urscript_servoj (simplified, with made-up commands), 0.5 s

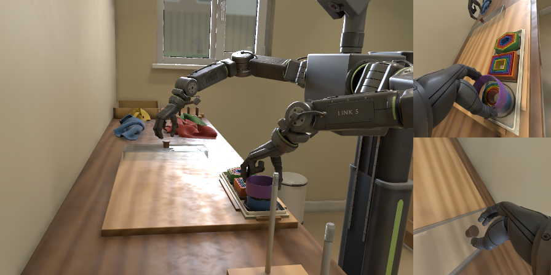R joints 103 55 -119 90 95 -34 4, 595 -263 100, -1 0 -100, 87 50 -1, 36, tips 12 15 104, 20 64 105, 5 64 105, -9 34 56, -18 33 50. L joints 108 84 -125 138 69 -41 14, 378 222 92, 0 0 -100, -71 71 0, 72, tips 12 2 104, 20 -82 105, 5 -82 106, -9 -36 47, -18 -35 43. Torso joints 729. Base. Camera 653 1009 388, -16 -96 -22, -99 15 4
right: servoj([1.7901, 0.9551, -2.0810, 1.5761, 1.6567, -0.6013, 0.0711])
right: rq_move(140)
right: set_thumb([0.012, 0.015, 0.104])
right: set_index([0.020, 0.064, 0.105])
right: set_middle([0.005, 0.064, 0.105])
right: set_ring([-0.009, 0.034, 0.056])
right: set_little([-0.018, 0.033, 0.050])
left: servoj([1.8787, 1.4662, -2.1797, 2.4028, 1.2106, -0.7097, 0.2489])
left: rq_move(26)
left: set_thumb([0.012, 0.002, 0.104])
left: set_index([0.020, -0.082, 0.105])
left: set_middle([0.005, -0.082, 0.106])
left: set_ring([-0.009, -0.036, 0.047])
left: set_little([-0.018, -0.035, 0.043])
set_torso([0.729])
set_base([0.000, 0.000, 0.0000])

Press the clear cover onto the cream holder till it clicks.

right: servoj([1.7405, 0.9296, -2.1221, 1.5529, 1.6369, -0.5121, 0.0728])
right: rq_move(205)
right: set_thumb([0.013, 0.027, 0.104])
right: set_index([0.020, 0.052, 0.105])
right: set_middle([0.005, 0.052, 0.105])
right: set_ring([-0.009, 0.034, 0.055])
right: set_little([-0.017, 0.033, 0.050])
left: servoj([1.8123, 1.4429, -2.2137, 2.3845, 1.0745, -0.6452, 0.3126])
left: rq_move(79)
left: set_thumb([0.014, -0.041, 0.098])
left: set_index([0.018, -0.061, 0.106])
left: set_middle([0.005, -0.060, 0.103])
left: set_ring([-0.009, -0.037, 0.047])
left: set_little([-0.018, -0.035, 0.042])
set_base([0.000, 0.000, -0.0001])
